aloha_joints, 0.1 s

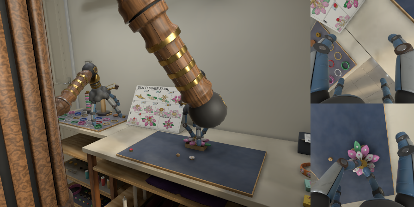R joints 46 32 -72 93 31 -102 92, 649 -206 84, 0 0 -100, 46 -89 0, 14, tips 0 -17 179, 128 0 171, 0 17 179, -126 0 172. L joints 6 0 10 120 5 -100 76, 582 354 144, 34 0 -94, 0 -100 0, 195, tips 0 110 179, 110 0 179, 0 -110 179, -110 0 179. Torso joints 491. Base. Camera -298 -603 470, 81 55 -21, 55 -83 -4
[0.107, -0.005, 0.167, 2.097, 0.095, -1.752, 1.330, 1.00, 0.000, 0.110, 0.179, 0.110, 0.000, 0.179, 0.000, -0.110, 0.179, -0.110, 0.000, 0.179, 0.809, 0.556, -1.258, 1.631, 0.537, -1.782, 1.612, 0.07, 0.000, -0.017, 0.179, 0.128, 0.000, 0.171, 0.000, 0.017, 0.179, -0.126, 0.000, 0.172, 0.491, 0.000, 0.000, 0.000]

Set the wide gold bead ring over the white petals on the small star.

[0.107, -0.005, 0.167, 2.098, 0.095, -1.752, 1.330, 1.00, 0.000, 0.110, 0.179, 0.110, 0.000, 0.179, 0.000, -0.110, 0.179, -0.110, 0.000, 0.179, 0.809, 0.556, -1.258, 1.630, 0.536, -1.782, 1.612, 0.11, 0.000, -0.022, 0.179, 0.144, 0.000, 0.160, 0.000, 0.022, 0.179, -0.144, 0.000, 0.159, 0.491, 0.000, 0.000, 0.000]
